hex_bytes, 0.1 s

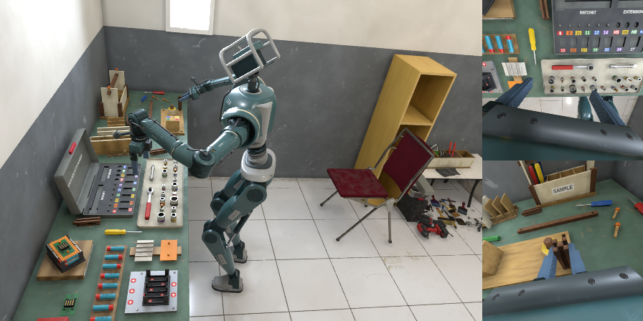R -287 1041 2221, -86 49 -15, -17 0 99, 23. L -312 870 1205, 0 100 1, 12 -1 99, 110. Base. Camera 1143, 6 56 83, 99 -11 0

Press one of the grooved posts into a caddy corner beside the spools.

7F5802805800800800FEE800800800800800800000800800800
